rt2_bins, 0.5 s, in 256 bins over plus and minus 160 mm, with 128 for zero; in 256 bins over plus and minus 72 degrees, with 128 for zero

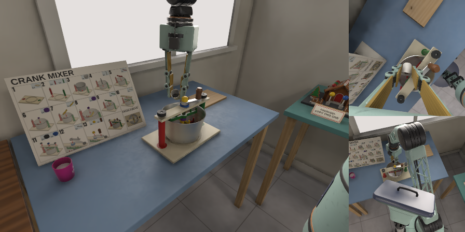R 627 300 185, -3 3 -100, -69 -73 0, 35. Base. Camera -10 607 488, 78 -37 -51, -41 -91 3

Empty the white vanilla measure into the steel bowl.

0 124 132 135 105 104 131 210 128 128 128
